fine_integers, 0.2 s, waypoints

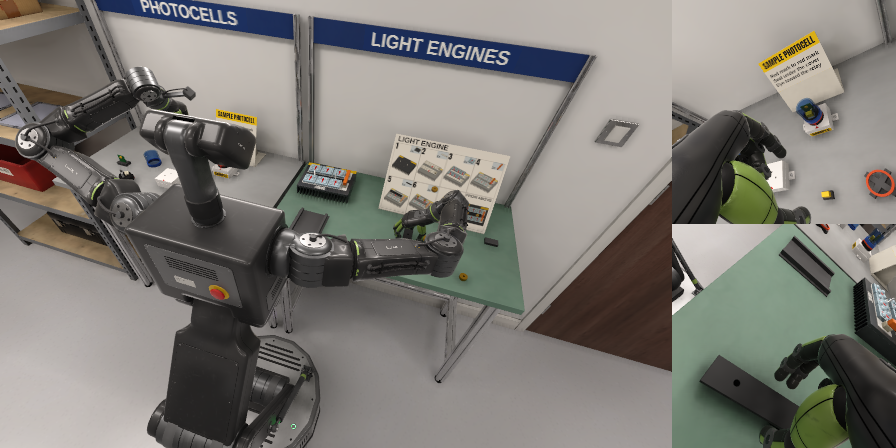R 459 -438 38, 0 1 -100, 2 100 1, 46, tips 15 16 124, 24 78 126, 6 78 125, -10 40 66, -22 39 60. L 379 331 334, 0 0 -100, -95 -32 1, 36, tips 15 -12 124, 15 -82 125, 6 -43 74, -10 -40 66, -22 -39 59. Base. Camera -374 -373 870, 69 17 -70, 29 -96 5
45916,-43753,3807,311,31411,133,4649,1485,1616,12442,2384,7757,12559,602,7773,12526,-1010,4013,6573,-2165,3931,5990,37895,33110,33403,25462,-18319,-38,3587,1474,-1164,12430,1492,-8155,12550,624,-4347,7399,-988,-3982,6583,-2151,-3876,5948,0,0,0

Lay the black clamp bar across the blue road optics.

45955,-43721,2535,315,31431,135,4653,1494,1616,12443,2381,7764,12556,599,7779,12522,-1014,4004,6567,-2140,3942,5993,37992,33114,33366,25456,-18313,-58,3606,1478,-1165,12431,1497,-8140,12549,623,-4394,7424,-993,-3979,6574,-2130,-3875,5960,3,1,-3
